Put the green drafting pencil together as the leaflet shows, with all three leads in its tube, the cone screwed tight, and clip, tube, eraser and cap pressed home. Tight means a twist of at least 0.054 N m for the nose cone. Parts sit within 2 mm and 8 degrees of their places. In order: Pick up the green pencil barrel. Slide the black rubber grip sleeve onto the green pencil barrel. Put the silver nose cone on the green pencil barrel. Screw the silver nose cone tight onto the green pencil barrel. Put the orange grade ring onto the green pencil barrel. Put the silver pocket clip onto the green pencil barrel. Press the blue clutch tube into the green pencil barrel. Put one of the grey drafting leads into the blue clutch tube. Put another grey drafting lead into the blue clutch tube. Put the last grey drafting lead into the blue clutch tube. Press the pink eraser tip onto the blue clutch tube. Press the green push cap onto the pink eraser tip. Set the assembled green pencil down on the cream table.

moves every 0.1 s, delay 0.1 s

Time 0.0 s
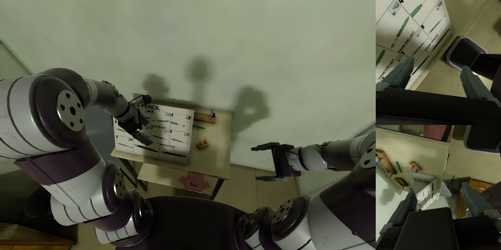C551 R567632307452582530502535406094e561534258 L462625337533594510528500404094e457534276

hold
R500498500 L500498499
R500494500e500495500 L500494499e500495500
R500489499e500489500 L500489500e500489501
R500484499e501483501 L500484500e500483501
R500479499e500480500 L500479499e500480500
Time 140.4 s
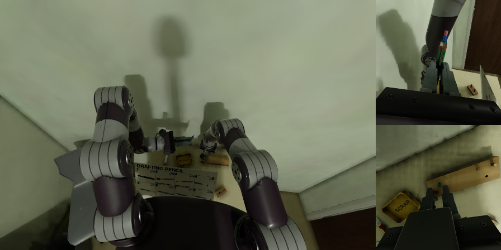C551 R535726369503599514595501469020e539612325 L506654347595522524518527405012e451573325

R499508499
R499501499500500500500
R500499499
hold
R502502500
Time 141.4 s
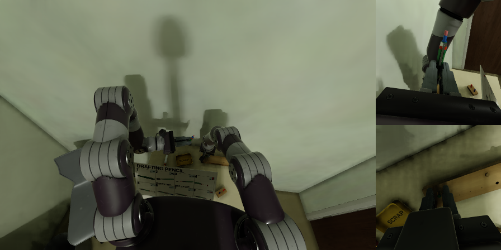C551 R536735371504599513595500468020e540620325 L506654347595522524518527405012e451573325

R500500499500500500487
hold
hold
hold
R501492499
R501481499501500500497
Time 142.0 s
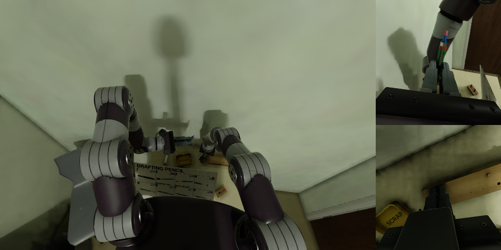C551 R536735371504599512595500468008e540619325 L506654347595522524518527405012e451573325

R500465498501500500504
R499450497
R498439493501501501500
R496434489503503503500
R495431486504503504500
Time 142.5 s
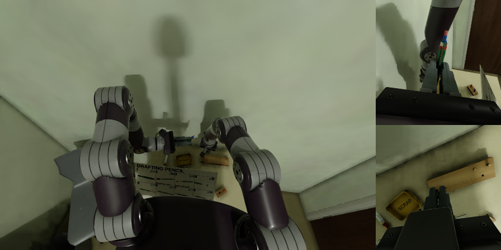C551 R535711369503599516594502467008e540593321 L506654346595522524518527405012e451573325

R495431484504503504500
R495432484504503503500
R495432485504503503500
R495431485504503504500
R495431485504503504500
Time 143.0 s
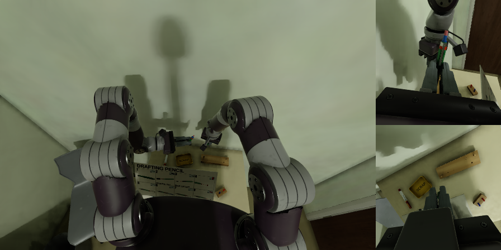C551 R532675361497597526592512463008e542561303 L506654347595522524518527405012e451573325

R493432484504503505500
R490433483504503505500
R482438480503502507500
R471446476502502509500
R466459476501502510500
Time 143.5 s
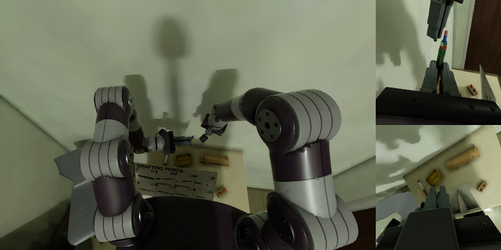C551 R525641352489593534588525460008e546542278 L506654347595522524518527405012e451573325

R469472480499502509500
R477487487499501506500
R486502495
R493508500500500502500
hold
